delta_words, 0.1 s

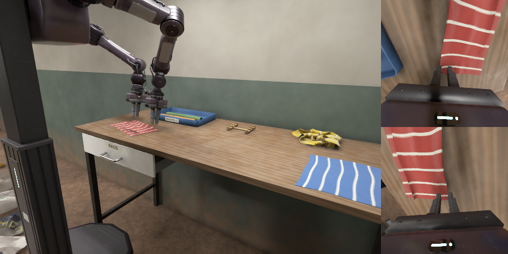R -188 306 1139, -13 99 -11, 75 17 65, 17. L -327 304 1298, -12 99 -10, -74 -16 -65, 14. Base. Camera 1202, 0 28 96, 100 0 0

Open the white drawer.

R up 17 tipaway 3 tipright 3 L left 1 up 17 tipaway 3 tipright 3 B500500500
